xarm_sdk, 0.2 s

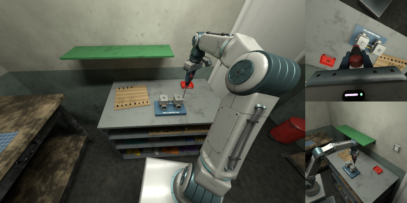R 593 2 299, 1 1 -100, -64 77 0, 31. Camera 3 161 672, 69 9 -72, 13 -99 0
arm.set_servo_cartesian([592.7, 1.7, 298.8, 179.9, 0.9, -140.3])
arm.set_gripper_position(239)

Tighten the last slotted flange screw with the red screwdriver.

arm.set_servo_cartesian([595.0, 1.2, 298.5, 179.9, 0.9, -112.1])
arm.set_gripper_position(175)
